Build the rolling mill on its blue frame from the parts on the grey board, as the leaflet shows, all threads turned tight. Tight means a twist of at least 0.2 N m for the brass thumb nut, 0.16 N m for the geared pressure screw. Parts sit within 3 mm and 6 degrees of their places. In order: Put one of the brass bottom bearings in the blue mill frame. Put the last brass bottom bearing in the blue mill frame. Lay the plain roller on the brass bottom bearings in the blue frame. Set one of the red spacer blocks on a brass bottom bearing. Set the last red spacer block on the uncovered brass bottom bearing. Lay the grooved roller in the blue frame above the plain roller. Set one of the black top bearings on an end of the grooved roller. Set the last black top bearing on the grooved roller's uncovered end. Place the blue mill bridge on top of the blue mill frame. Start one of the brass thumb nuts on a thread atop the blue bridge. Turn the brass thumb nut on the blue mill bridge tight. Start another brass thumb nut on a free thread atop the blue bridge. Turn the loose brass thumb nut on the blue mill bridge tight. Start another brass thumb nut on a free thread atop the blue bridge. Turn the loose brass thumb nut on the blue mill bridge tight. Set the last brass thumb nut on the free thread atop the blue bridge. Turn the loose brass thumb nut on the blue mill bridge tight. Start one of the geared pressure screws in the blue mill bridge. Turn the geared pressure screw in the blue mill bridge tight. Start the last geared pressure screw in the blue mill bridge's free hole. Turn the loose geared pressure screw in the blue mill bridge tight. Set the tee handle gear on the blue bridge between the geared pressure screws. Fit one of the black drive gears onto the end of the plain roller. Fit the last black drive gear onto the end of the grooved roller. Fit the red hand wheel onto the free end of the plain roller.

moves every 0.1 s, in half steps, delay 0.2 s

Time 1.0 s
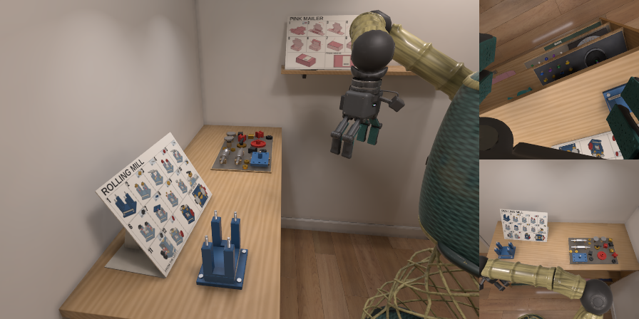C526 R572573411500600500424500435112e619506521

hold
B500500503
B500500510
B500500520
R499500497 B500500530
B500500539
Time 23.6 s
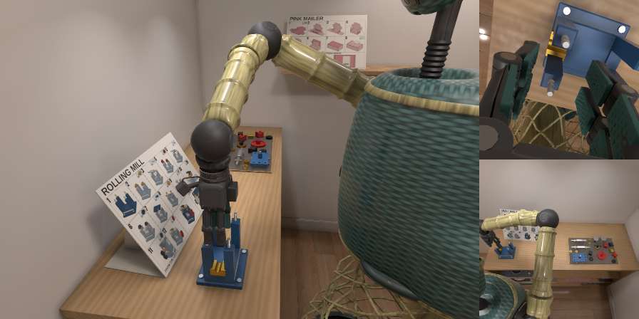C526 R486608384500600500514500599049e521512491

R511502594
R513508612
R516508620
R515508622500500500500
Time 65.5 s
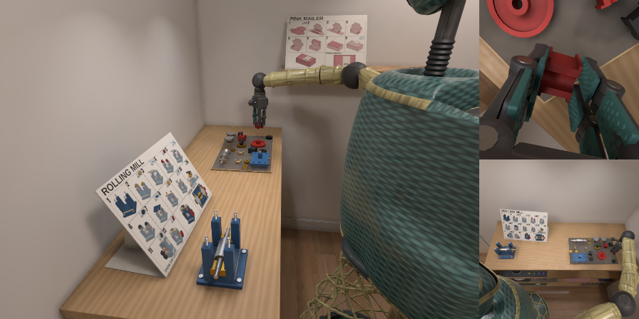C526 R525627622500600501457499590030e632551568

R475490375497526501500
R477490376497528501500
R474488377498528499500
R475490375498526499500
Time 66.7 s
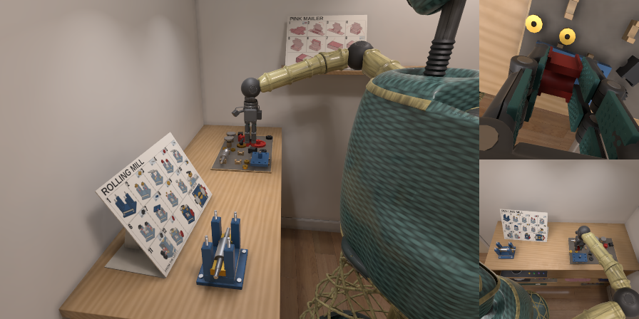C526 R510620541500600501516499599030e624529561

R479492408497514501500
R486494436498508499500
R491496463
R497498483
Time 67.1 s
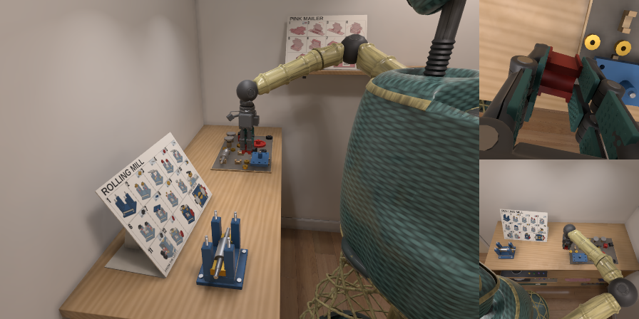C526 R506618522500600500527500596030e615524556

R500500496
hold
hold
B500500503
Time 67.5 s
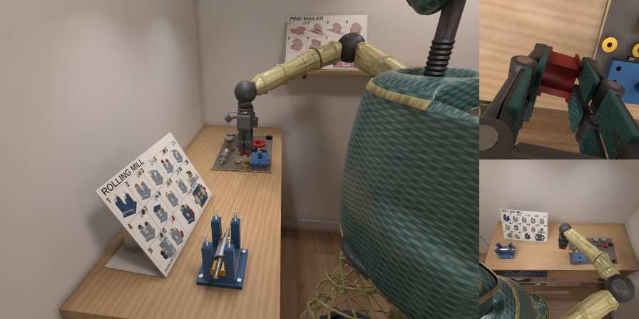C526 R505618519501600500527500596030e614524556

B500500513
B500500527
B500500541
R495500496 B500500552
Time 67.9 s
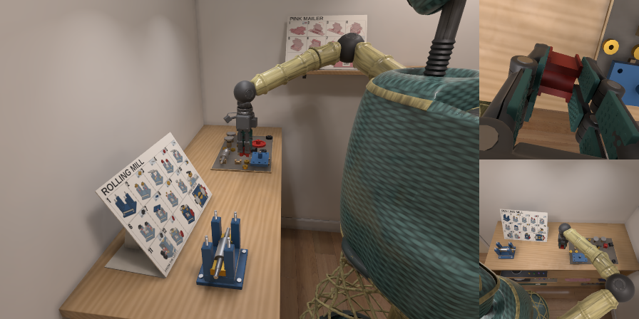C526 R501618514500600500523500597030e608524556

B500500562
B500500568
B500500572
B500500572
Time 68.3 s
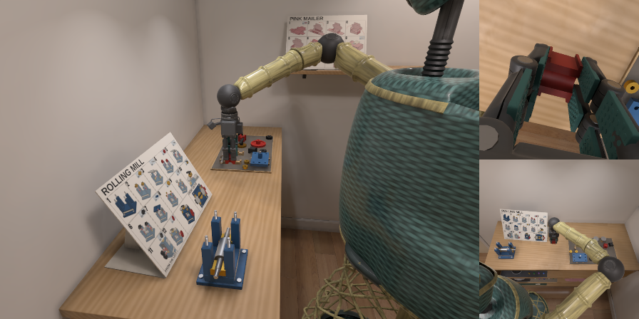C526 R482618491501600500505500600030e580524551

B500500569
B500500564
R500500500499500502500 B500500556
B500500545
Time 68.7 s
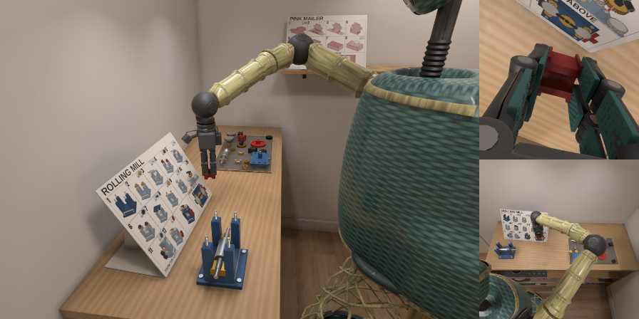C526 R468618464501600500487500599030e550524540

B500500532
R503498504 B500500518
hold
hold
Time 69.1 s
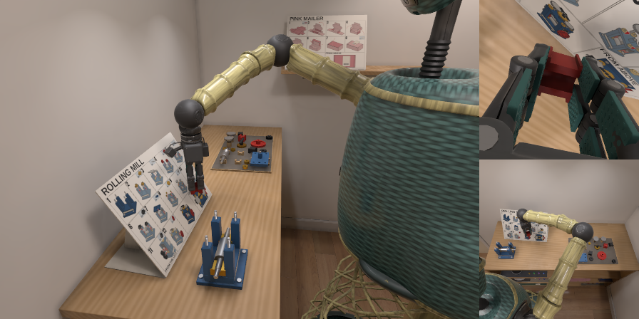C526 R462618445500600500474500597030e536524533

hold
R500500500
hold
hold
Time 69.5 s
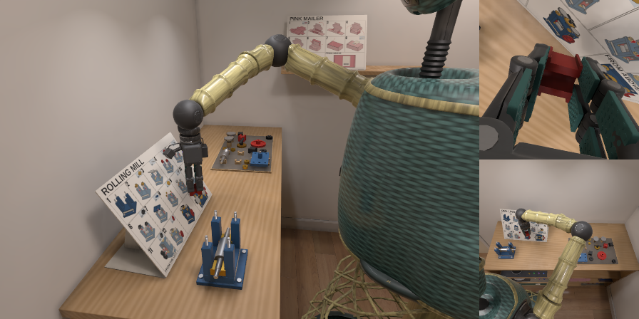C526 R462618445500600500474500597030e536524533

R502496490500502500500
R507492477500504500500
R512484455500506500500
R520474434500510500500
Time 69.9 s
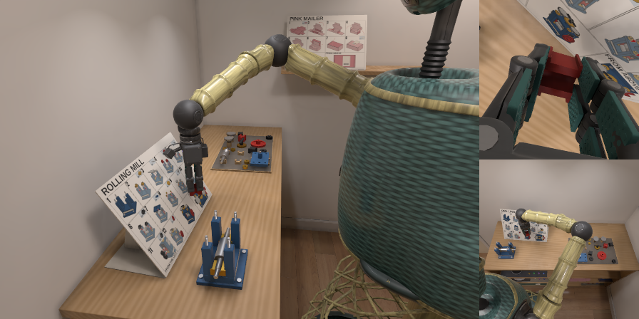C526 R462617443500600500475500597030e536523532

R525468414500516500500
R529462401500518500500
R534462395500520500500
R537462394500520500500
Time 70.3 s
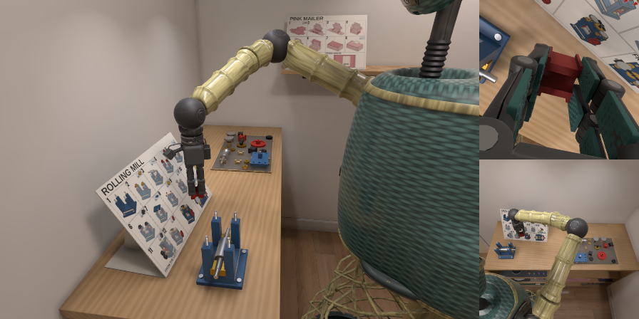C526 R467612428500600500484500599030e532516521

R539472394498520499500
R540484393498520499500
R541494395500520500500
R541498400500518500500
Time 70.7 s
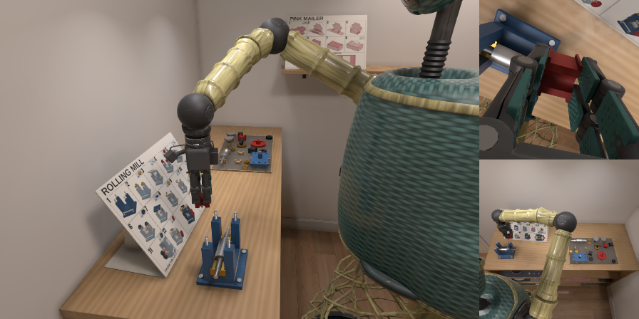C526 R476605402500600500502500600030e528508504

R538498416498514499500
R530500437498510499500
R517508464
R506512483
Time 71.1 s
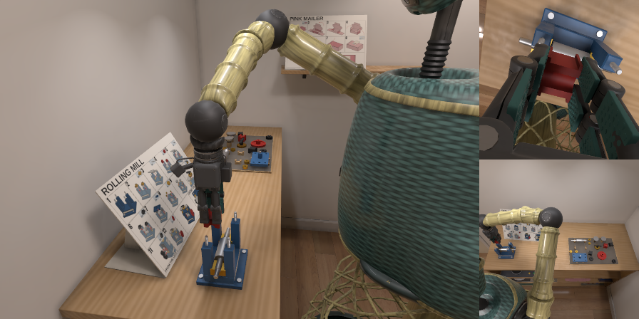C526 R484605383500600501513499599030e524504489

R502508492
R501502498
hold
hold
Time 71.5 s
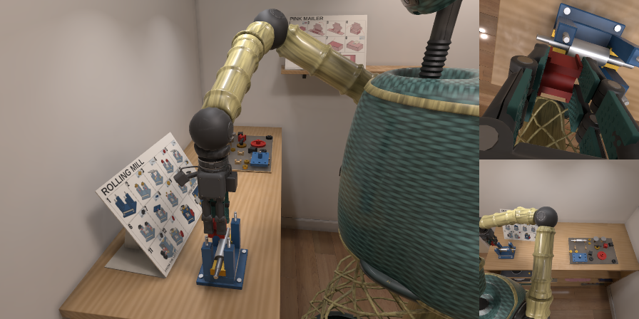C526 R485606381500600500513500599030e524505487

R499498502500502500500
hold
R500500500
hold
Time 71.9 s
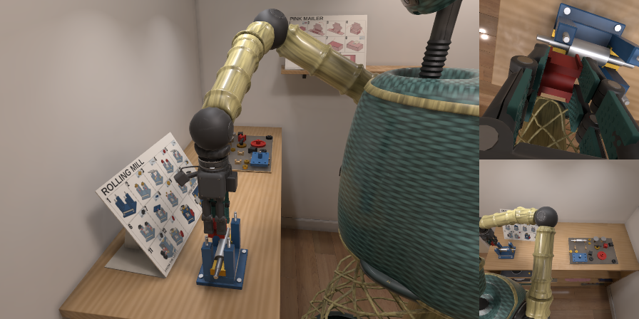C526 R485606381500600500514500599030e524505487

hold
hold
R501500498
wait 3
R498510499
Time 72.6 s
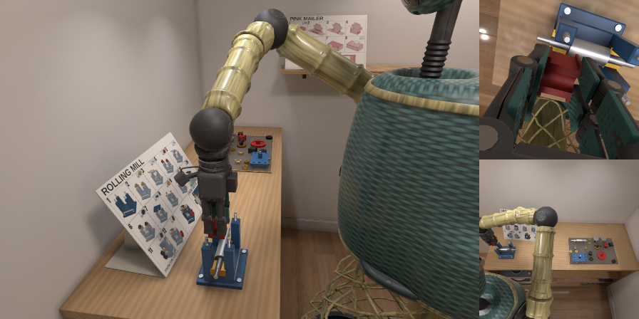C526 R485606381500600500514500599030e524505487

R498524499
R498536499
R500540500
R500532500
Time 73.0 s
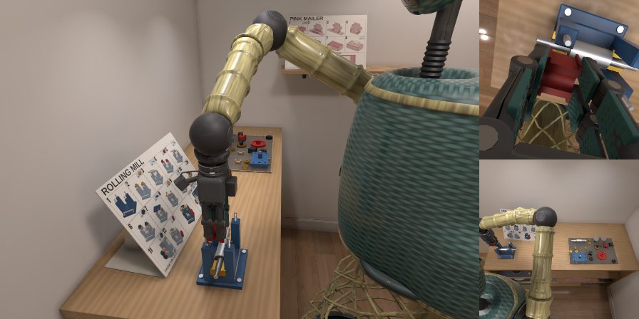C526 R485612381500600500514500599030e522507486

R500522500
R502520501
R502526501
R498542499
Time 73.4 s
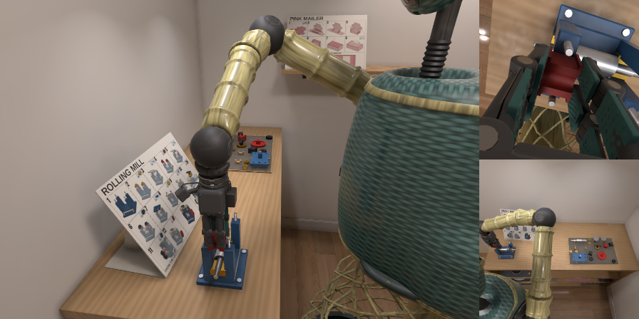C526 R485617381500600500514500599030e520510485

R498552499
R500552500
R500546500
R500532500
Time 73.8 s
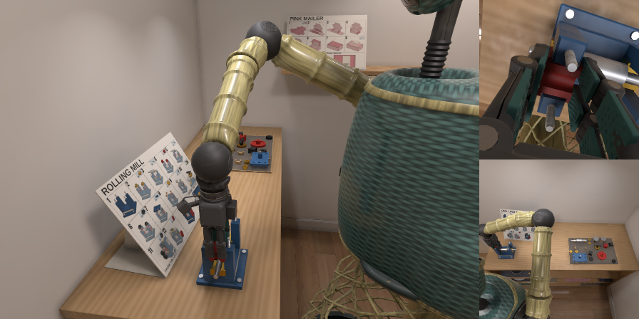C526 R485627381500600500514500599030e518514483

R500518500
hold
R500502500
hold
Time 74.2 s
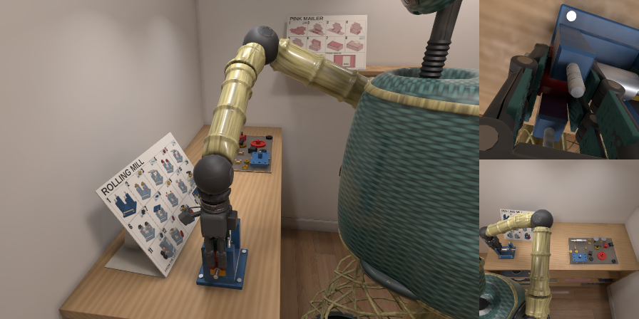C526 R485632381500600500514500599030e517517482

hold
R500502500500500500511
hold
hold
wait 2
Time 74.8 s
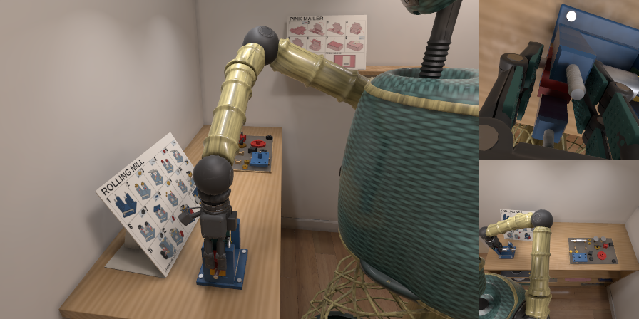C526 R485632381500600500514500599042e516517482

hold
R500486500
R500470500
R500444500
R501422498
R502412501
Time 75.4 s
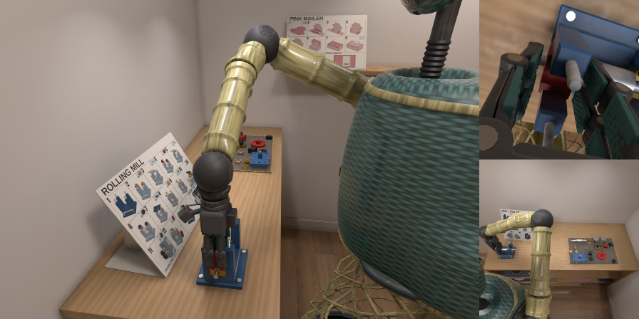C526 R485626381500600500514500599042e518514484

R501416507500500500505
R501440525
R505470546
R506492576
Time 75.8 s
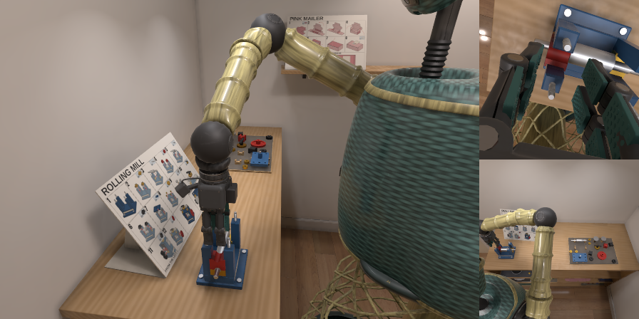C526 R485609383500600500514500599042e524506489

R506504600
R509508617501502498500
R511510622501504498500
R509510621
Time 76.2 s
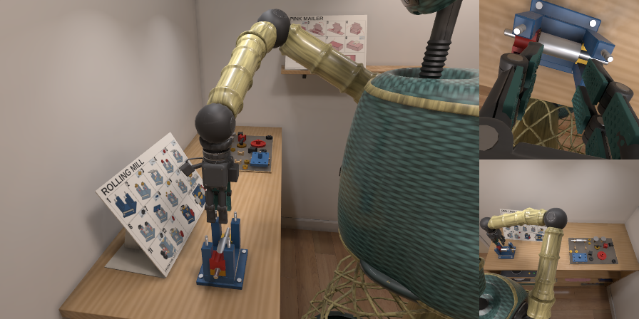C526 R486608404500600500515500599047e531505507

R508512623500502500500
R510510624500504500500
R510510624
R510510624503502499500
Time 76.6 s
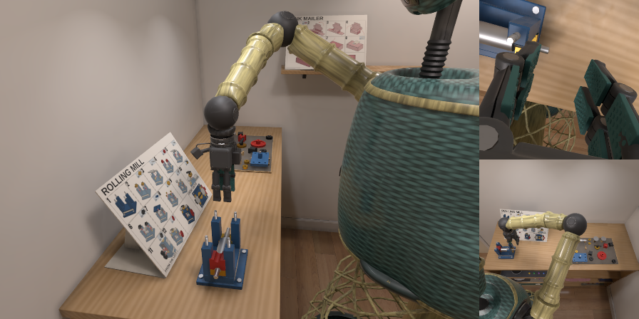C526 R488611428500600499517501599047e543506529

R508510623503504499500e569518583
R509510621
R508510623502502501500
R508510623502502501500
